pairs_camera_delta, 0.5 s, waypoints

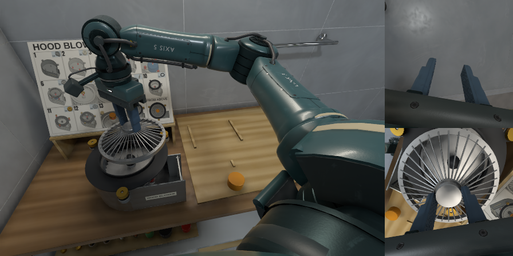R -164 -11 455, 0 77 64, -83 -36 43, 39. L -179 999 238, 34 86 37, 2 39 -92, 41. Base. Head -40 40. Camera 1315, 0 -77 -64

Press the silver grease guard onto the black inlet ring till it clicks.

R: position x=-25 y=+9 z=+0 rotation rx=+0.2 ry=-0.2 rz=+0.2 grip=-11 | L: position x=+0 y=+0 z=+0 | base forward=+0 left=+0 turn_left=+0.0
